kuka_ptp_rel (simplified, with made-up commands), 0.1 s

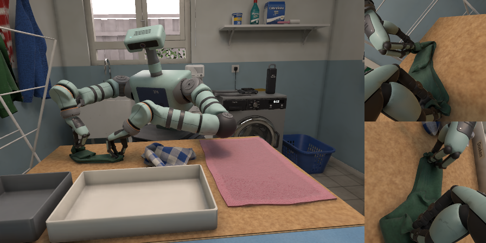R joints 94 29 -52 72 119 -112 6, 578 -14 867, 0 -37 -93, 0 93 -37, 0, tips 13 24 103, 17 35 103, 4 33 102. L joints 60 61 -38 117 91 -69 24, 526 115 834, 8 -10 -99, -54 83 -13, 0, tips 13 -22 104, 17 -35 103, 4 -34 103. Torso joints 129. Base. Camera 1062 724 1161, -83 -50 -25, -51 86 -2

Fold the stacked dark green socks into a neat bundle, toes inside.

R: GRIP(20.8)
R: SET_thumb({thumb_x -0.6, thumb_y -6.3, thumb_z 1.0})
R: SET_index({index_x 0.2, index_y 9.8, index_z 0.4})
R: SET_middle({middle_x 0.0, middle_y 8.8, middle_z 0.3})
L: GRIP(0.5)
